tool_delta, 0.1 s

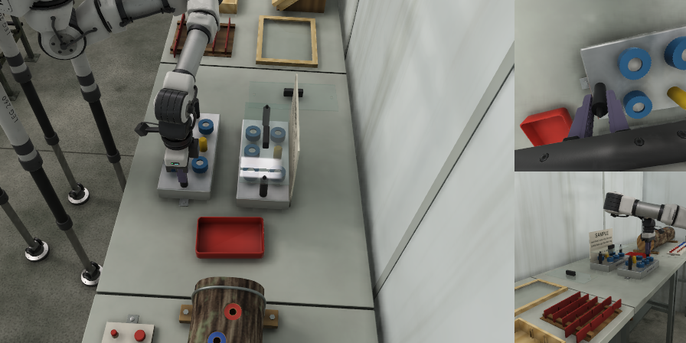R -148 882 689, 1 100 0, 2 0 100, 19. Base. Camera 968, 3 78 62, 100 -4 0

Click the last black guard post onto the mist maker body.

R499500517500500500481 B500500500
